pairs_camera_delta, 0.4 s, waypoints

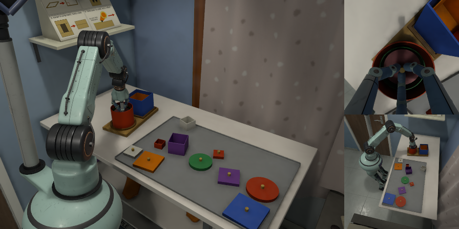R -284 -29 1534, -7 73 68, 97 19 -11, 8, tips 0 -11 147, 12 7 147, -10 6 144. Base. Camera 862, -2 -86 -51

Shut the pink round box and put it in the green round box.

position x=+1 y=+3 z=-1 rotation rx=+0.1 ry=+0.0 rz=+0.0 grip=-8 thumb thumb_x=+0 thumb_y=+12 thumb_z=-6 index index_x=-16 index_y=-10 index_z=-10 middle middle_x=+13 middle_y=-7 middle_z=-9 | base forward=+0 left=+0 turn_left=+0.0
